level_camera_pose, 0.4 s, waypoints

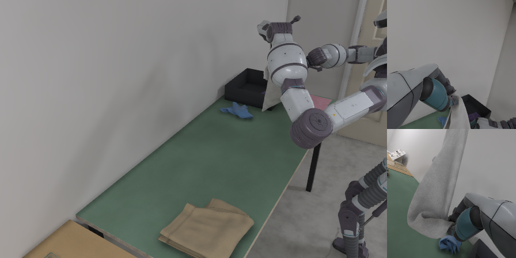R 481 821 1805, -42 91 -1, -91 -42 -3, 0, tips 19 48 152, 31 64 155, 5 61 153. L 365 495 1627, 36 67 65, 63 34 -70, 0, tips 22 -48 153, 30 -65 155, 6 -62 153. Base. Camera 1905, -1 52 85, 100 2 0
R620705701458591499409458497000t500500500i500500500m500500500 L591624657536567565563534430000t500500500i500500500m500500500 B500500500

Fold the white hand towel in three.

R619710698457590499410457497000t506534484i497474487m501492496 L593620659536566565563534430000t504465483i498526488m501509496
